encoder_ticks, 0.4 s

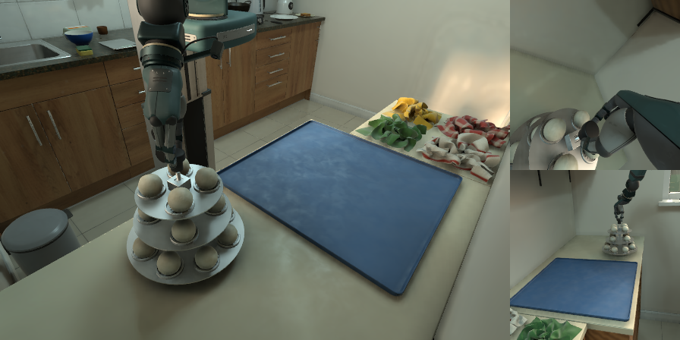R joints 58 37 108 -3 0, 378 -484 227, 0 0 -100, 53 -85 0, 16, tips 15 25 125, 15 68 125, 6 44 63. Torso joints 827. Base. Camera 701 -770 494, -40 70 -59, 85 52 3
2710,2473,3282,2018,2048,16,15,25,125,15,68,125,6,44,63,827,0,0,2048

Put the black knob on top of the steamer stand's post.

2711,2478,3282,2012,2047,1,15,36,122,16,58,123,6,44,63,827,0,0,2048
